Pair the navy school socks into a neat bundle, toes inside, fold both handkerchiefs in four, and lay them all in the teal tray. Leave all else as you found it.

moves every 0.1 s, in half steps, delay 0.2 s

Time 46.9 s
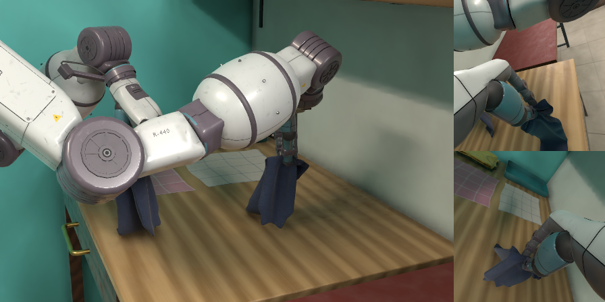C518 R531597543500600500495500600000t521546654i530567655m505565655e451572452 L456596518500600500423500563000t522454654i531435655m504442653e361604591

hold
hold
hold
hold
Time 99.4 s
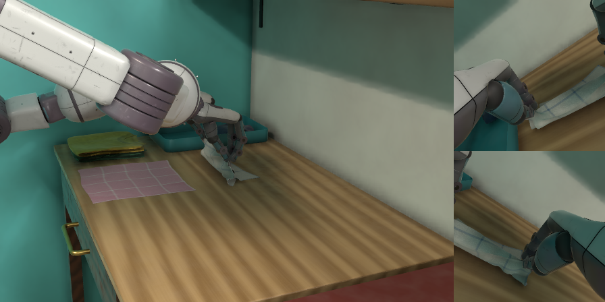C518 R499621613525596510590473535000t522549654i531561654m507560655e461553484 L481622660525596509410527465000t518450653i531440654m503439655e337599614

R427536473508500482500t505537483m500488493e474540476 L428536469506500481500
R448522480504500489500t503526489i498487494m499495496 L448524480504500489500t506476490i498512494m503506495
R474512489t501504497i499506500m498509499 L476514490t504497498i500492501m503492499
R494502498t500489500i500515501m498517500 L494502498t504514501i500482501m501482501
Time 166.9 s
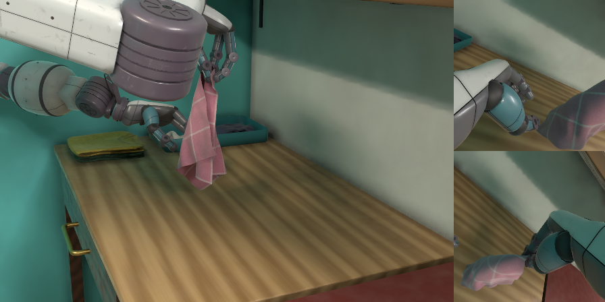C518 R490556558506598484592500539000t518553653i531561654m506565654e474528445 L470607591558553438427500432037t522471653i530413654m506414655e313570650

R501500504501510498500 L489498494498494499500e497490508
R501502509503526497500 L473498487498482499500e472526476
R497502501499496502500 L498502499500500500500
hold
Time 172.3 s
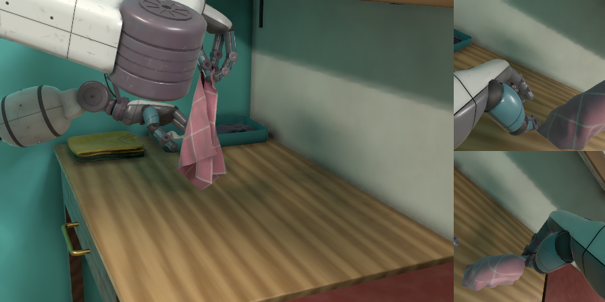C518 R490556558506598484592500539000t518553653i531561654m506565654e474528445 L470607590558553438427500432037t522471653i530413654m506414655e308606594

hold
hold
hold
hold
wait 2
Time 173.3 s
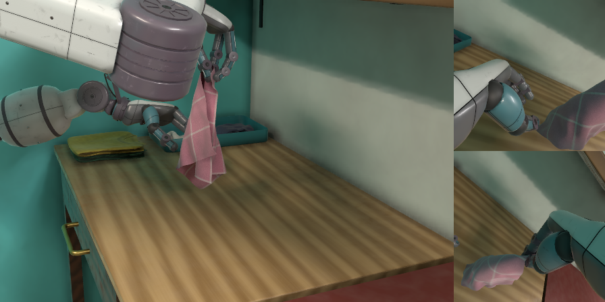C518 R490556558506598484592500538000t518553653i531561654m506565654e474528445 L470606590558553438427500432037t522471653i530413654m506414655e308606594

R507506511510540495500e511478531
R507504511508540494500e516454529
R507504511508540494500e516444529
R507502511510540495500e515442530
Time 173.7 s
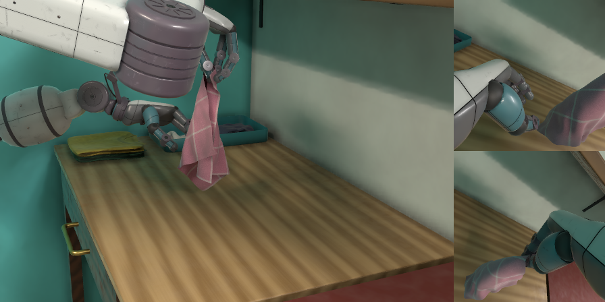C518 R491557560506599490599495513000t518553653i531561655m506565654e475528450 L470607590558553438427500432037t522471653i530413654m506414655e308606594

R507506511510540495500e512446532
R507506511510540497500e512448534
R507504511510540497500e511446537
R508506509508540494500e509448537
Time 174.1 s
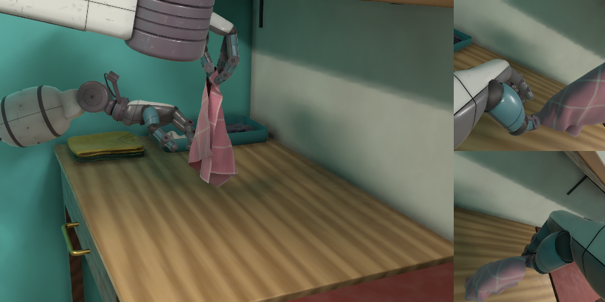C518 R492558563507600495599492485000t518553653i531561654m506565654e478518455 L470607590558553438427500432037t522471653i530413654m506414655e308606594

R505506510508538494500e506450538
R505504510510538495500e504448537
R506506508510540497500e502450539
R506510508510540497500e502452539
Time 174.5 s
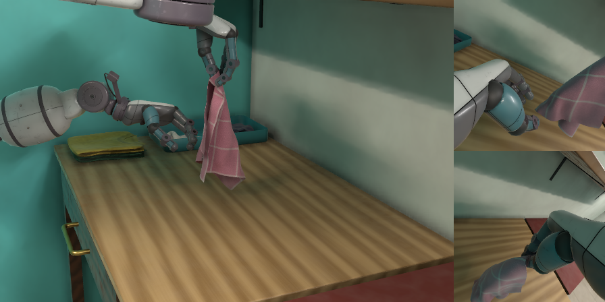C518 R494559565509600499590491458000t518553653i531561654m506565654e480508463 L470606590558553438427500432037t522471653i530413654m506414655e308606594

R506508508510540495500e499452540
R504510508510540495500e497452539
R504510508510540495500e495452539
R502510505510540497500e493454538
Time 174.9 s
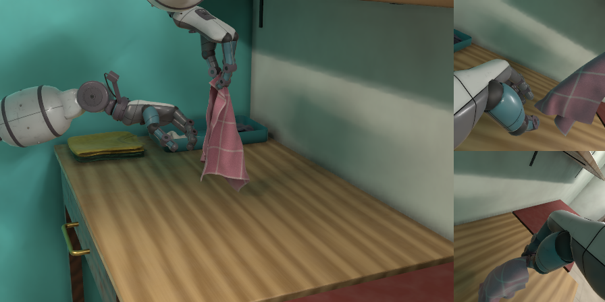C518 R495561567513599504575493435000t518553653i531561654m506565654e480498470 L470607590558553438427500432037t522471653i530413654m506414655e308606594

R503512503510540497500e493456538
R501512503510540497500e492456535
R499512502508536496500e494472530
R499508502505524498500e496490518
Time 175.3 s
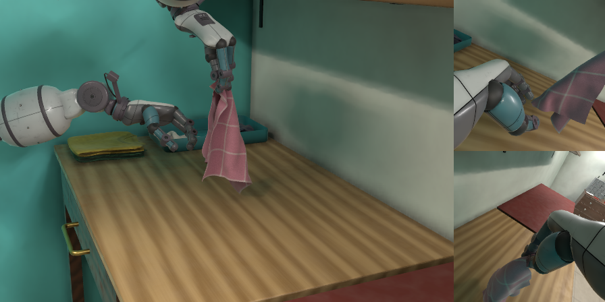C518 R496563568517598507554496416000t517553653i530561654m506565654e479489477 L470606590558553438427500432037t522471653i530413654m506414655e308606594

hold
hold
hold
hold
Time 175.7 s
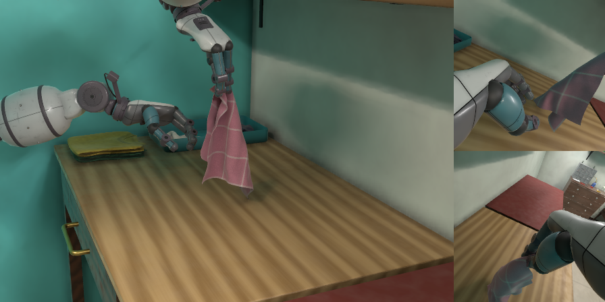C518 R496565568520598507542498409000t517553653i530561654m506565654e478486481 L470606590558553438427500432037t522471653i530413654m506414655e308606594

hold
hold
hold
hold
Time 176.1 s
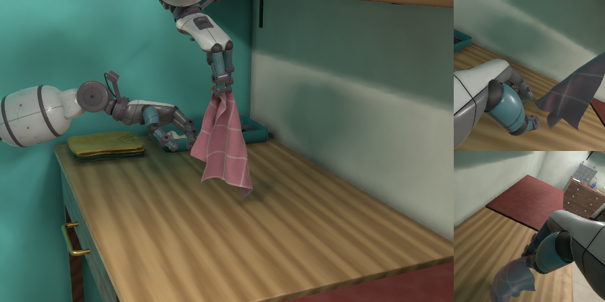C518 R496565568519598507542498409000t517553653i530561654m506565654e478485481 L470607590558553438427500432037t522471653i530413654m506414655e308606594

hold
hold
hold
hold
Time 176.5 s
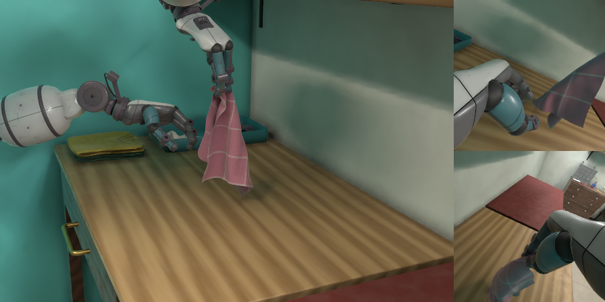C518 R496565568519598507542498409000t517553653i530561654m506565654e478485481 L470607590558553438427500432037t522471653i530413654m506414655e308606594

hold
hold
hold
hold
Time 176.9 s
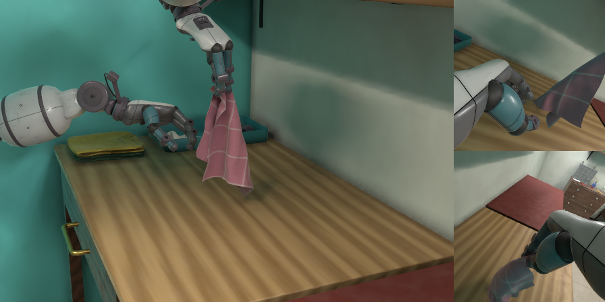C518 R496565568519598507542498409000t517553653i530561654m506565654e478485481 L470607590558553438427500432037t522471653i530413654m506414655e308606594

hold
hold
hold
hold
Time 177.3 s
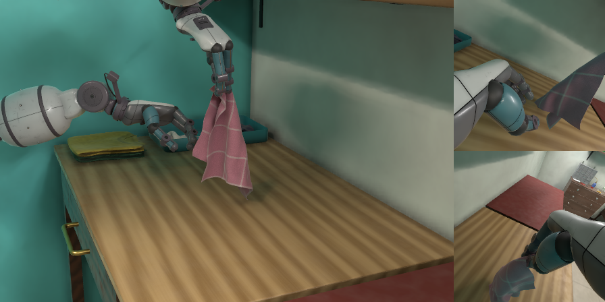C518 R496565568519598507542498409000t517553653i530561654m506565654e478485481 L470607590558553438427500432037t522471653i530413654m506414655e308606594

hold
hold
hold
hold
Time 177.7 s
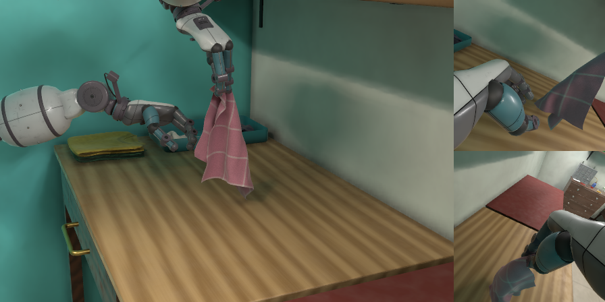C518 R496565568519598507542498409000t517553653i530561654m506565654e478485481 L470607590558553438427500432037t522471653i530413654m506414655e308606594

hold
hold
hold
hold
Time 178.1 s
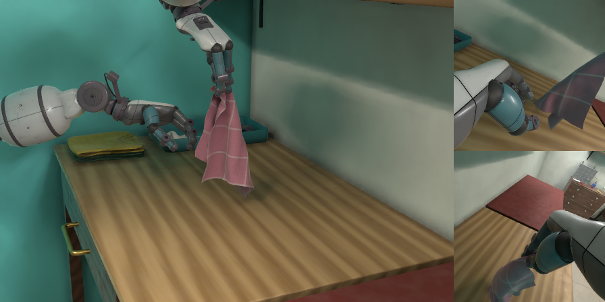C518 R496565568519598507542498409000t517553653i530561654m506565654e478485481 L470607590558553438427500432037t522471653i530413654m506414655e308606594

hold
hold
hold
hold
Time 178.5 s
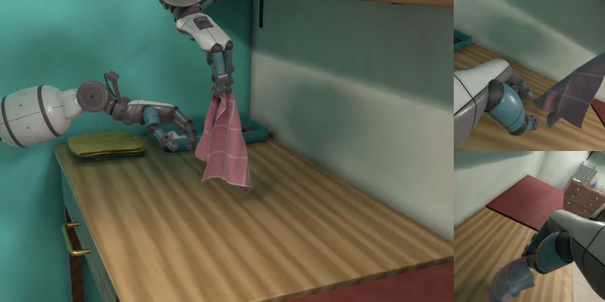C518 R496565568519598507542498409000t517553653i530561654m506565654e478485481 L470607590558553438427500432037t522471653i530413654m506414655e308606594

hold
hold
hold
hold
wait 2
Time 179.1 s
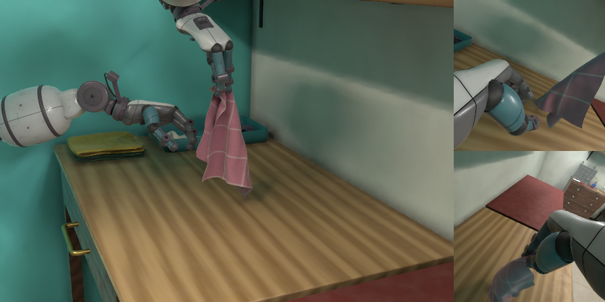C518 R496565568519598507542498409000t517553653i530561654m506565654e478485481 L470607590558553438427500432037t522471653i530413654m506414655e308606594

hold
hold
hold
hold
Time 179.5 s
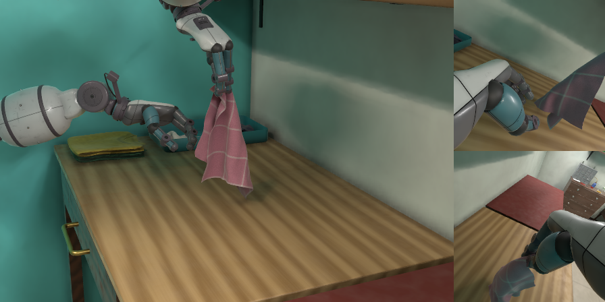C518 R496565568519598507542498409000t517553653i530561654m506565654e478485481 L470607590558553438427500432037t522471653i530413654m506414655e308606594

hold
hold
hold
R507512504501502496500
R515522511502502494500
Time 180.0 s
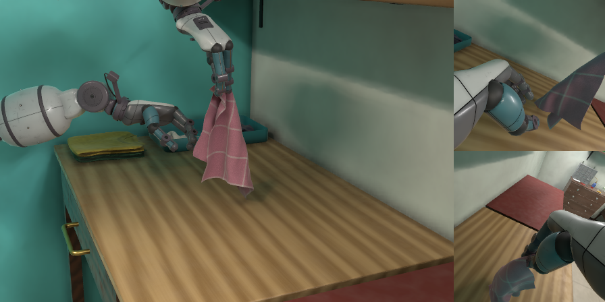C518 R496565568519598507542498409000t517553653i530561654m506565654e478485481 L470607590558553438427500432037t522471653i530413654m506414655e308606594

R520530517503500492500
R523528518504500493500
R521526518504500493500
R523524518503500492500
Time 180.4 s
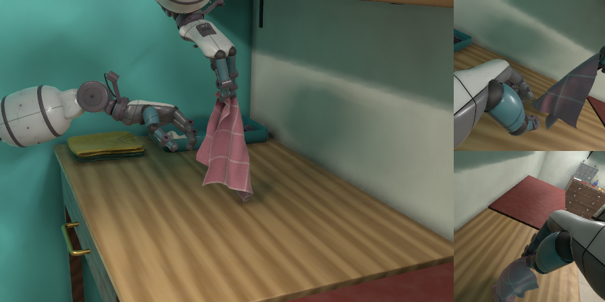C518 R499569571523597508542498409000t517553653i530561654m506565654e478488483 L470607590558553438427500432037t522471653i530413654m506414655e308606594

R523520520503500492500
R522518522503500492500
R516510516504500495500
R506504506
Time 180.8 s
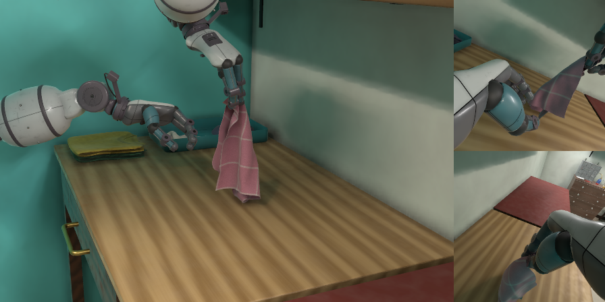C518 R504574575527596510542498409000t517553653i530561654m506565655e477491487 L470606590558553438427500432037t522471653i530413654m506414655e308606594

hold
hold
hold
hold
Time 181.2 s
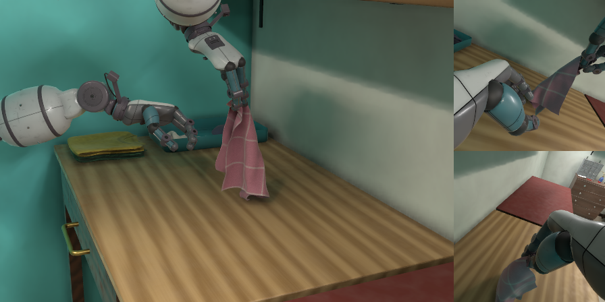C518 R505575576529595511542498409000t517553653i530561654m506565655e477492488 L470606590558553438427500432037t522471653i530413654m506414655e308606594

hold
hold
hold
hold
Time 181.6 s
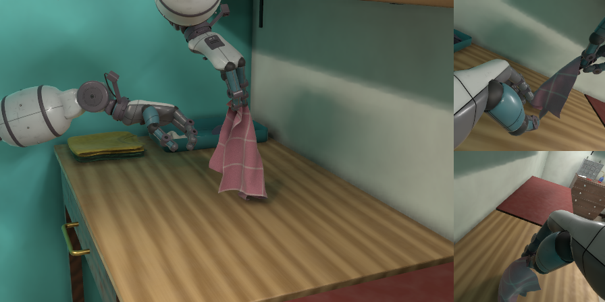C518 R505575576529595512542498409000t517553653i530561654m506565655e477492488 L470607590558553438427500432037t522471653i530413654m506414655e308606594

hold
hold
hold
hold
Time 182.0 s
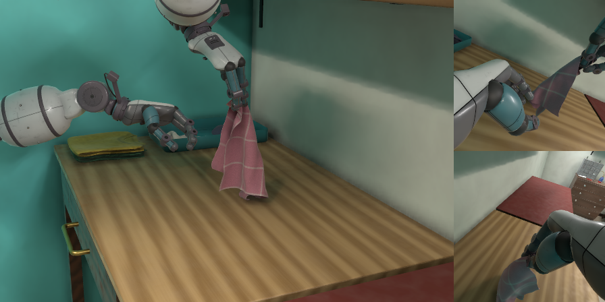C518 R505574576529595512542498409000t517553653i530561654m506565655e477492488 L470607590558553438427500432037t522471653i530413654m506414655e308606594

hold
hold
hold
hold
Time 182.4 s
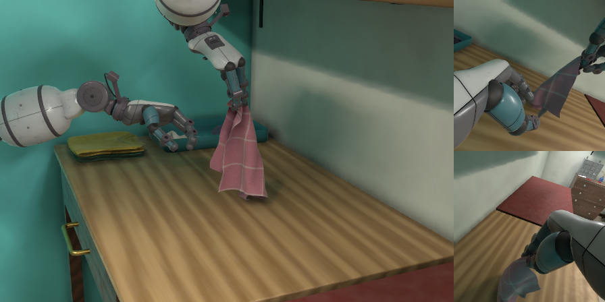C518 R505574576529595512542498409000t517553653i530561654m506565655e477492488 L470607590558553438427500432037t522471653i530413654m506414655e308606594

hold
hold
hold
hold
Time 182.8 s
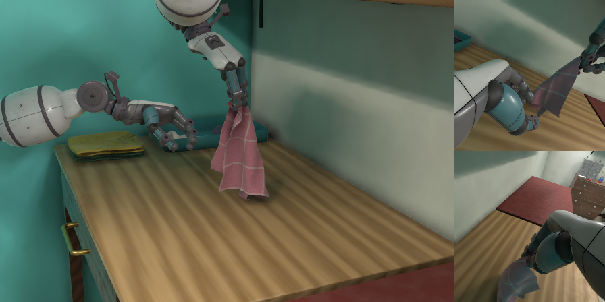C518 R505575576529595512542498409000t517553653i530561654m506565655e477492488 L470607590558553438427500432037t522471653i530413654m506414655e308606594

hold
hold
hold
hold
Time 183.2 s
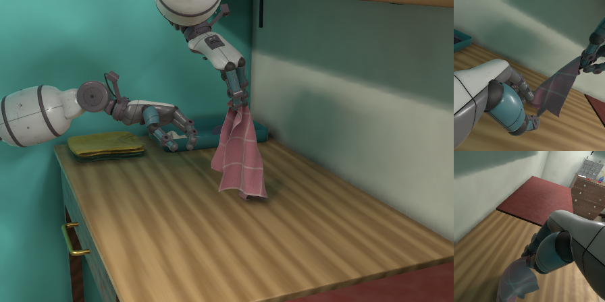C518 R505575576529595512542498409000t517553653i530561654m506565655e477492488 L470607590558553438427500432037t522471653i530413654m506414655e308606594

hold
hold
hold
hold
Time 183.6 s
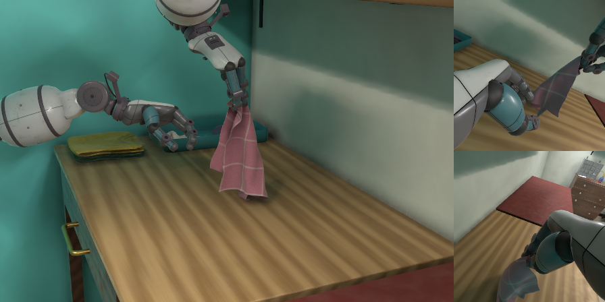C518 R505575576529595512542498409000t517553653i530561654m506565655e477492488 L470607590558553438427500432037t522471653i530413654m506414655e308606594

hold
hold
hold
hold
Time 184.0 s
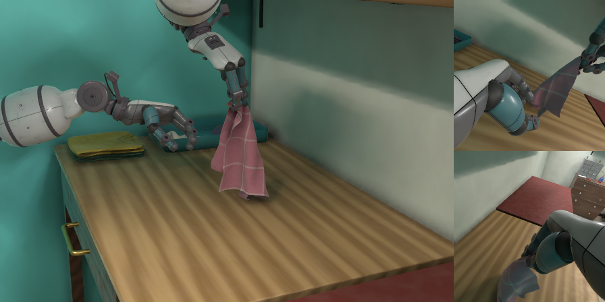C518 R505575576529595512542498409000t517553653i530561654m506565655e477492488 L470607590558553438427500432037t522471653i530413654m506414655e308606594

hold
L501502498
L503504492501498504500e503500503
L506508487500496506500e506498508
L508510482499492508500e508498513
Re499492504 L510514478499490508500e509496516
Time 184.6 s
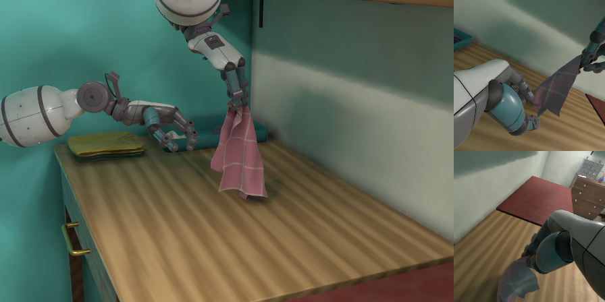C518 R505575576529595512542498409000t517553653i530561654m506565655e477492488 L470607590558554439428499431037t522471653i530413654m506414655e308606594

L510516476501488511500e510496520
L512510477501484509500e515494524
L510510476502480507500e514492526
L510508476501478504500e514492526
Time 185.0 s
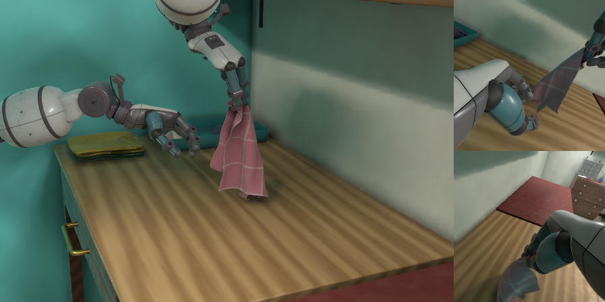C518 R505574576529595512542498409000t517553653i530561654m506565655e477491488 L473610586559557443433495426037t522471653i530413654m506414655e310605597

L511500480502478501500e516490529
L508496482503476497500e516490529
R500502500 L505490485502476494500e514492528
L503484486501478490500e514492526
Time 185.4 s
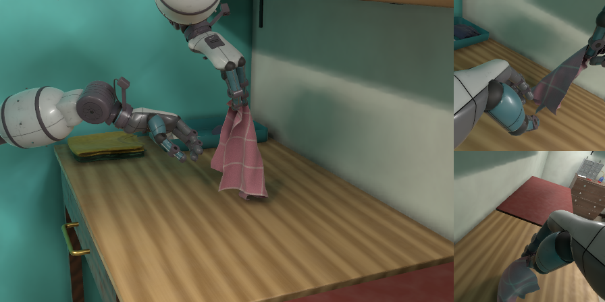C518 R505574576529595512542498409000t517553653i530561654m506565655e476491488 L475611582564559451444494418037t522471653i530413654m506414655e313604602

L502480488500482487500e512492525
L500480487501484485500e509490522
L499480489500486487500e509492518
L499482491499490489500e508494513
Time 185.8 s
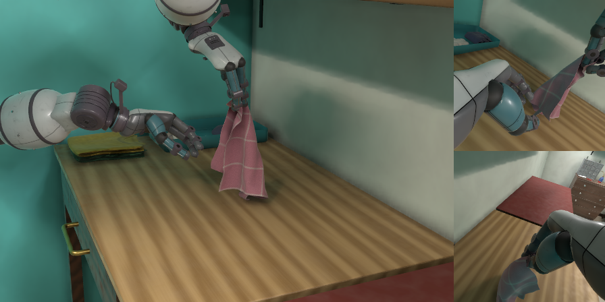C518 R505575576529595512542498409000t517553653i530561654m506565655e477491488 L476608580576554464458499409037t522471653i530413654m506414655e315602608

L499490496499494491500e503496510
L501494496e502498505
Le501498503
L498500499500500500500
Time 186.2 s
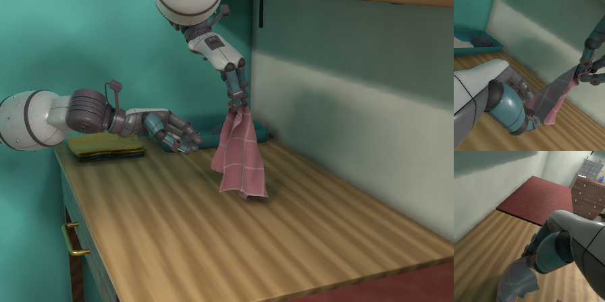C518 R505575576529595511542498409000t517553653i530561654m506565655e477491488 L476605578581549469464501407037t522471653i530413654m506414655e317601610

hold
L500500500
hold
hold
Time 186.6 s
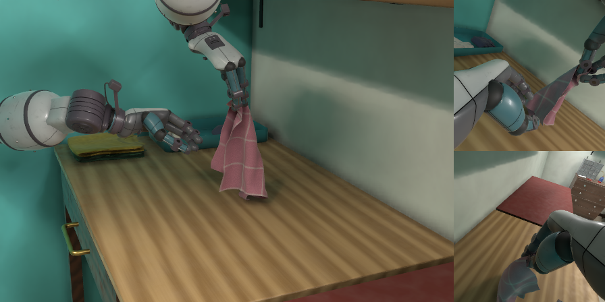C518 R505575576529595512542498409000t517553653i530561654m506565655e476491488 L476604578582548469464501407037t522471653i530413654m506414655e316600610

hold
hold
L501502498500498500500e504500501
L504506493497494501500e515502501
L510514484496490505500e532502500
